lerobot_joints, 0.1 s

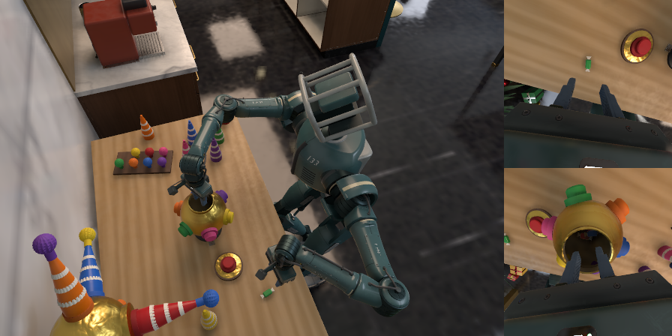R joints 105 7 -91 65 -77 96 -151, 520 2 235, 0 1 -100, 50 -87 -1, 29. L joints 115 84 -101 129 95 -93 51, 350 336 190, 14 0 -99, 11 -99 2, 46. Torso joints 333. Base. Camera 530 688 1334, -17 -56 -81, -95 30 -1
{"right_j1.pos": 104.5, "right_j2.pos": 6.6, "right_j3.pos": -91.4, "right_j4.pos": 65.1, "right_j5.pos": -76.8, "right_j6.pos": 96.0, "right_j7.pos": -150.8, "right_grip.pos": 27, "left_j1.pos": 114.8, "left_j2.pos": 83.6, "left_j3.pos": -101.5, "left_j4.pos": 128.8, "left_j5.pos": 95.0, "left_j6.pos": -92.9, "left_j7.pos": 51.3, "left_grip.pos": 42, "t1.pos": 333.2, "forward.pos": 0.0, "left.pos": 0.0, "turn_left.pos": 0.0}

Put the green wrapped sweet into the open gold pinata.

{"right_j1.pos": 107.8, "right_j2.pos": 10.5, "right_j3.pos": -89.9, "right_j4.pos": 69.4, "right_j5.pos": -75.0, "right_j6.pos": 98.7, "right_j7.pos": -147.0, "right_grip.pos": 27, "left_j1.pos": 113.3, "left_j2.pos": 80.5, "left_j3.pos": -111.3, "left_j4.pos": 125.6, "left_j5.pos": 91.4, "left_j6.pos": -86.3, "left_j7.pos": 54.6, "left_grip.pos": 42, "t1.pos": 333.4, "forward.pos": -0.2, "left.pos": 0.0, "turn_left.pos": 0.0}
